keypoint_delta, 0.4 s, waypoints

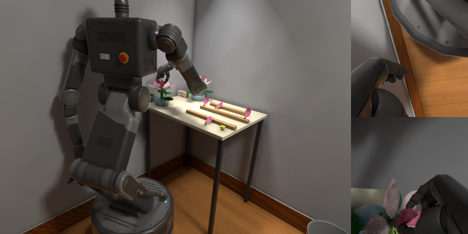R -82 315 1466, -7 93 37, -100 -3 -9, 14, tips 15 28 124, 15 68 125, 6 45 63, -10 42 56, -22 42 51. L -565 841 1033, -34 73 -59, -24 -67 -70, 96, tips 15 12 123, 21 -106 124, 4 -106 125, -13 -107 122, -28 -104 102. Base. Camera 1256, 1 36 93, 100 -3 0

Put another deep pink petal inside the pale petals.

R500500500505501501495501500t500497500i500503500m500500500r500500500l501499500 L500500500500500501499500501 B500500500
